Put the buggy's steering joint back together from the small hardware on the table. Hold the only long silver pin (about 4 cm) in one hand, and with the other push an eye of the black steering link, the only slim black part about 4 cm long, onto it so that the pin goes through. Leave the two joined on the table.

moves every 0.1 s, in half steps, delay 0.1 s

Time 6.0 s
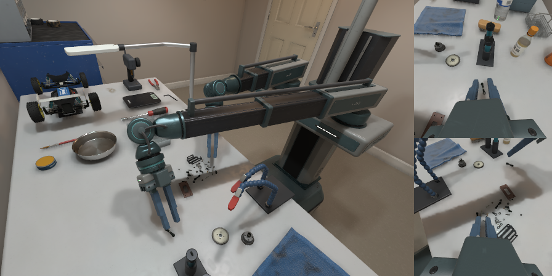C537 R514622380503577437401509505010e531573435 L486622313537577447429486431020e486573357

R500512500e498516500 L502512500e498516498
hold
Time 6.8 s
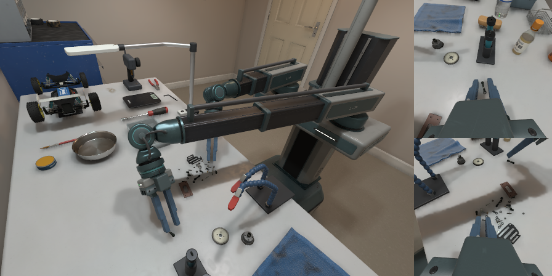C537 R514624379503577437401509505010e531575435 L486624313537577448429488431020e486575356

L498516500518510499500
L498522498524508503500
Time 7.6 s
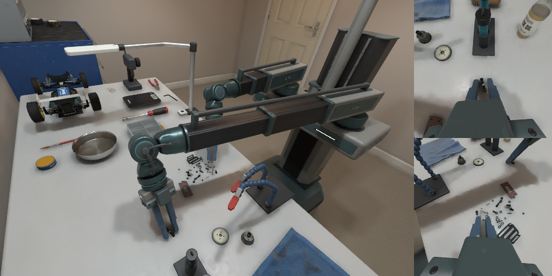C537 R514623380503577437401509505010e531575435 L485631313529589464425498434020e490575347

L500502500502500502503
R500500500 L502502500502500502503
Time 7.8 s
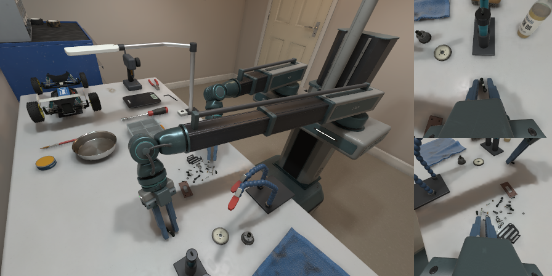C537 R514623380503577437401509505010e531575435 L485631313529589464425498434021e489575347

hold
L502502500
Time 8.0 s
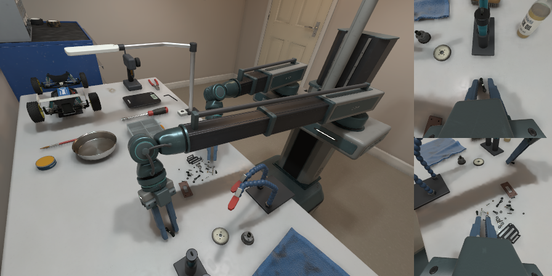C537 R514624380503577437401509505010e531575435 L485631313529589464425498434022e489575347

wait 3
L504502501500500502478
hold
hold
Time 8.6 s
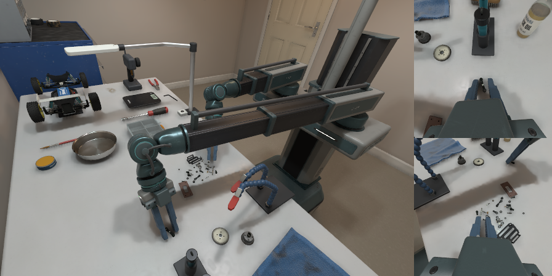C537 R514624380503577437401509505010e531575435 L485631313529589464425498434022e489575347

hold
hold
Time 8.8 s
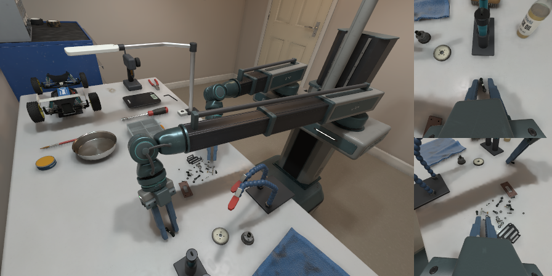C537 R514624380503577437401509505010e531575435 L485631313529589464425498434020e490575347

L497502495
L495502493500500502500
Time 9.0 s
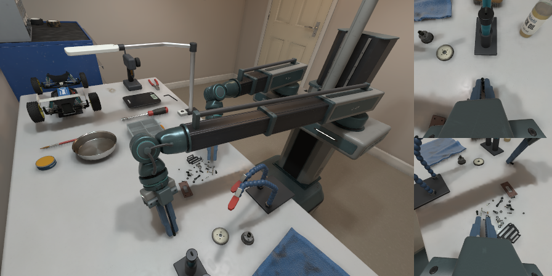C537 R514624380503577437401509505010e531575435 L486631314529589464425498434005e490575348

hold
L495502493
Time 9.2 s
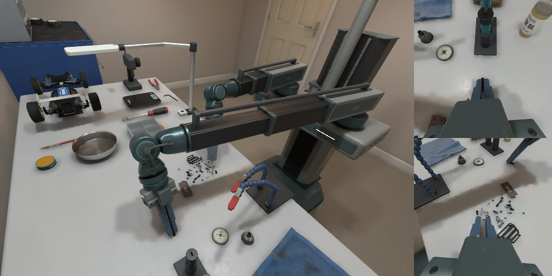C537 R514624380503577437401509505010e531575435 L486631314529589465425499434004e490575348

L495500493
L495498493496500501500
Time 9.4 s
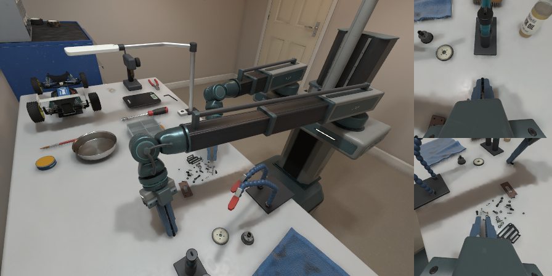C537 R514624380503577437401509505010e531575435 L486631314529589465425499434004e490575347

L495496493494500501500
L499494496494500501500
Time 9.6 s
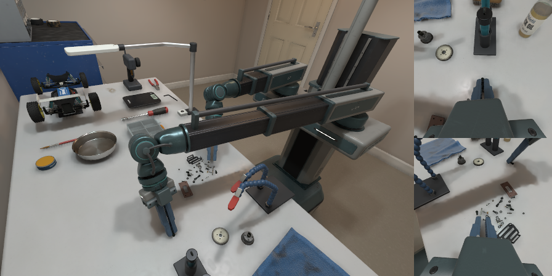C537 R514624380503577437401509505010e531575435 L486631313530588464425498434004e489575348

L500490498492500499500
L502486498490500497500
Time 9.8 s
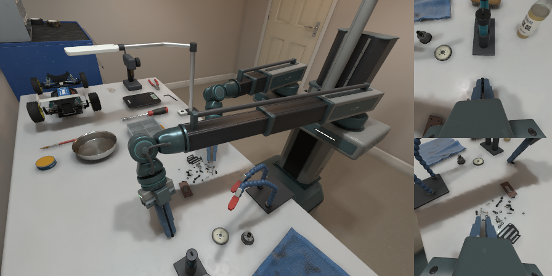C537 R514624379503577437401509505010e531575435 L485631313530588462425497434004e489575349

L502484500491500495500
L504480503489500492500
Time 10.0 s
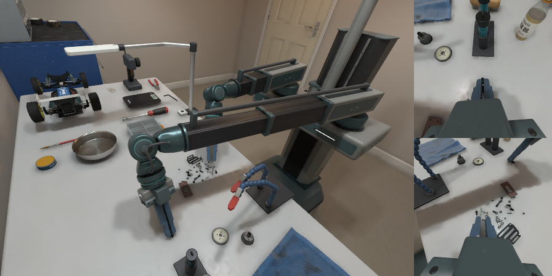C537 R514624379503577437401509505010e531575435 L485629313531586459425496434004e488575350

L503474505486504488500
L511468512484512486500
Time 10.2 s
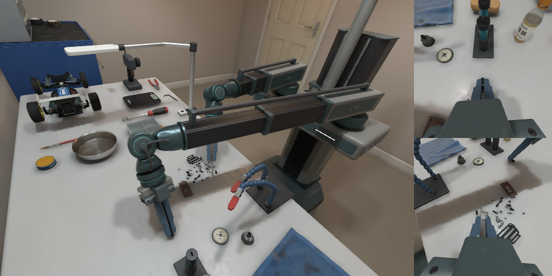C537 R514624380503577437401509505010e531575435 L486628313533583455424495435004e487575353

L522468519484524488500
L534468529486542486500
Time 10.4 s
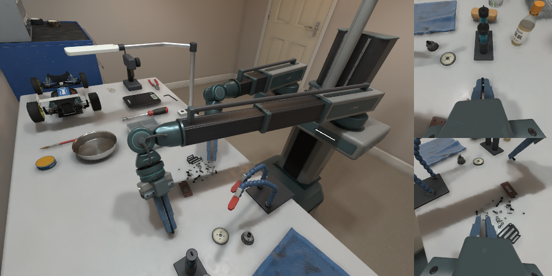C537 R514624380503577437401509505010e531575435 L487625314535578448420496440004e489575359

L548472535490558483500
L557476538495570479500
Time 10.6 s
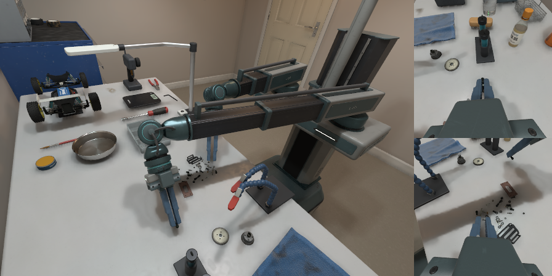C537 R514624380503577437401509505010e531575435 L491622318529574439411498455004e499575368

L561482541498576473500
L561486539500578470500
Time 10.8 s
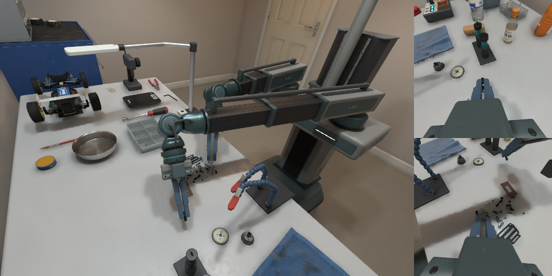C537 R514624380503577437401509505010e531575435 L497620322518571432402506481004e513575376

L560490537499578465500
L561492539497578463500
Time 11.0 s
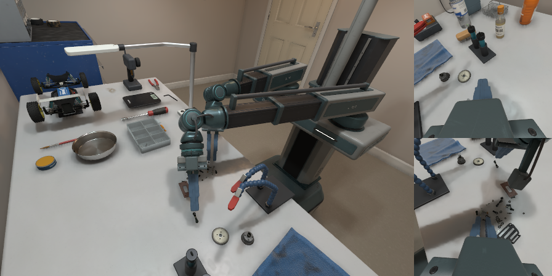C537 R514624380503577437401509505010e531575435 L503619326506569428402518510000e527575382

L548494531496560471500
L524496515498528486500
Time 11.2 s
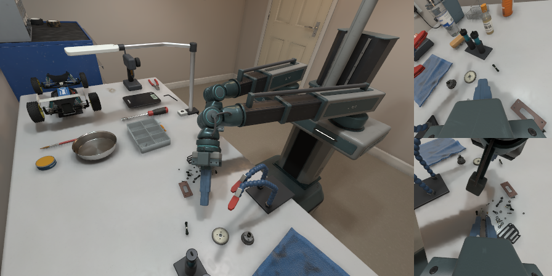C537 R514624380503577437401509505010e531575435 L510618331494568427412531535000e539575386

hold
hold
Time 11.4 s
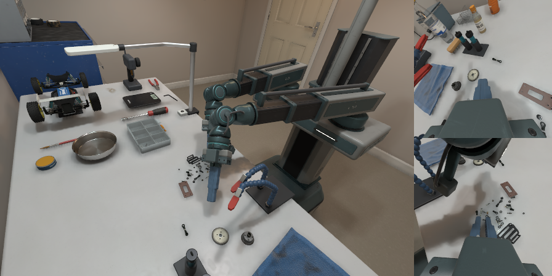C537 R514624380503577437401509505010e531575435 L511618332492568427415534541000e539575387

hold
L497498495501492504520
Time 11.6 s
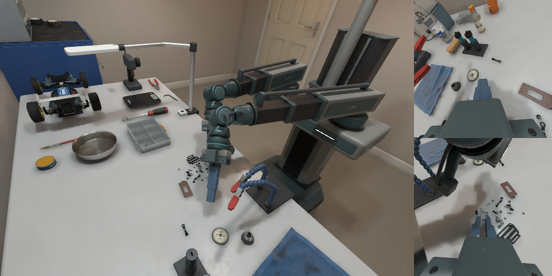C537 R514624380503577437401509505010e531575435 L511618331492568427415534541000e539575387

L489500488503482506500
L479504477504464513500
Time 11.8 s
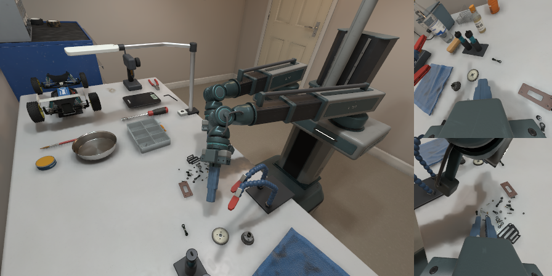C537 R514624380503577437401509505010e531575435 L510618331494569427413532538000e536575385

L470508468507446521500
L461510458506432527500
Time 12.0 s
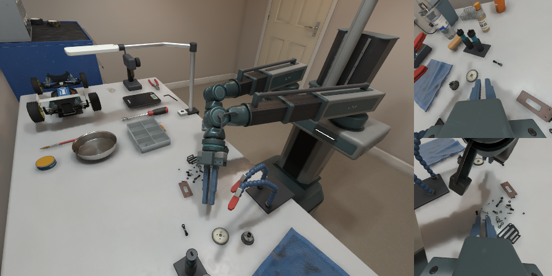C537 R514624380503577437401509505010e531575435 L507619328501570429407526524020e528575381

L458510456504424529500
L459510458502426527500
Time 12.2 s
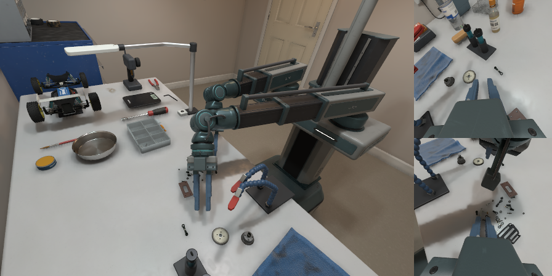C537 R514624380503577437401509505010e531575435 L503621323512572432401516499020e516575374

L464510465501436524500
L477506475500456518500
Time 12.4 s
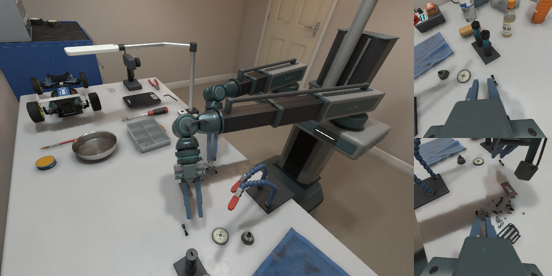C537 R514624380503577437401509505010e531575435 L499622318523575437404507473020e506575366

L488502486501474510500
L495498493499486504500
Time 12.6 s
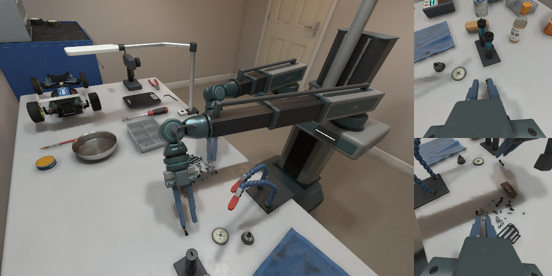C537 R514624380503577437401509505010e531575435 L496623316527576441409501459020e502575363

hold
hold
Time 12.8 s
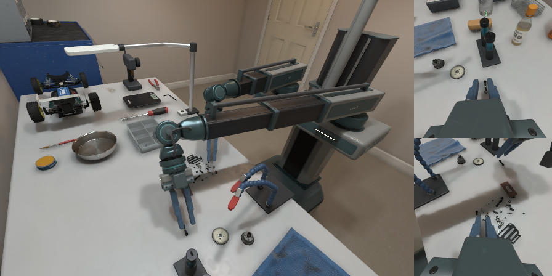C537 R514624380503577437401509505010e531575435 L496623315529576442410500455020e501575362

hold
L500500502502500502497
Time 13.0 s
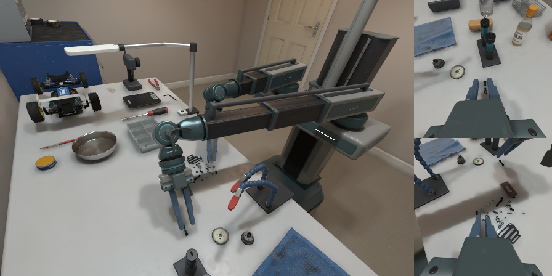C537 R514624380503577437401509505010e531575435 L496623315529576442410500456020e501575362

L498504500506500503497
L494512497509498505500
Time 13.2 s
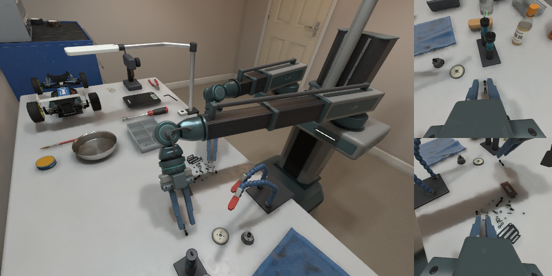C537 R514624380503577437401509505010e531575435 L496624315528578444410500455020e501575361

L492518497515496508500
L496522497519498509500
